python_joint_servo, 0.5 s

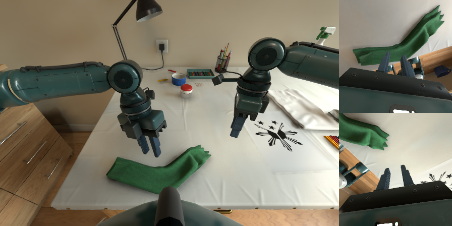R joints 99 52 -88 114 107 -98 -2, 380 -196 857, -14 4 -99, 90 -40 -15, 30. L joints 93 34 -87 117 109 -84 58, 324 51 831, -23 -18 -96, -41 -88 26, 30. Torso joints 220. Base. Head 0 41. Camera 113 0 1156, 75 0 -66, 0 -100 0
right.servo_j([1.724, 0.900, -1.533, 1.983, 1.869, -1.709, -0.041])
right.gripper.move(0.030)
left.servo_j([1.631, 0.588, -1.516, 2.045, 1.904, -1.469, 1.004])
left.gripper.move(0.030)
torso.move(0.220)
base.move(0.000, 0.000, 0.000)
head.move(0.000, 0.721)

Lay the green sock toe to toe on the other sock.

right.servo_j([1.811, 1.175, -1.524, 2.052, 1.783, -1.751, 0.188])
left.servo_j([1.754, 0.270, -1.627, 1.929, 1.793, -1.370, 1.931])
